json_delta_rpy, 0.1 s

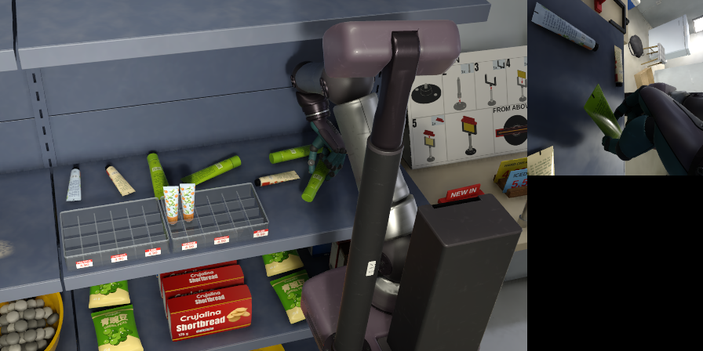R 457 10 921, -21 37 -90, -65 -75 -15, 16, tips 15 23 124, 15 65 125, 6 44 64, -10 41 57, -21 41 52. Base. Camera -769 577 1967, 74 -25 -62, -29 -96 4

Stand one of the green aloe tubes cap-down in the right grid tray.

{"arm": {"position": {"x": -1.5, "y": 7.1, "z": 7.3}, "rotation": {"roll": 0.4, "pitch": -3.3, "yaw": 9.2}, "grip": 0.01}}
